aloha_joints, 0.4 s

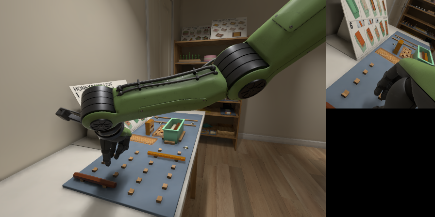R joints 15 42 59 -89 121, 384 -633 76, 14 -18 -97, -69 -73 4, 20, tips 14 30 125, 23 64 126, 7 64 125, -10 41 66. Torso joints 834. Base. Camera 470 -207 330, -52 -82 -25, -85 53 -1
[0.265, 0.734, 1.032, -1.546, 2.108, 0.20, 0.014, 0.030, 0.125, 0.023, 0.064, 0.126, 0.007, 0.064, 0.125, -0.010, 0.041, 0.066, 0.834, 0.000, 0.000, 0.000]

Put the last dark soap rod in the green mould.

[0.376, 0.669, 0.996, -1.696, 2.134, 0.20, 0.015, 0.030, 0.124, 0.023, 0.064, 0.126, 0.007, 0.064, 0.125, -0.010, 0.041, 0.066, 0.834, 0.000, 0.000, 0.000]
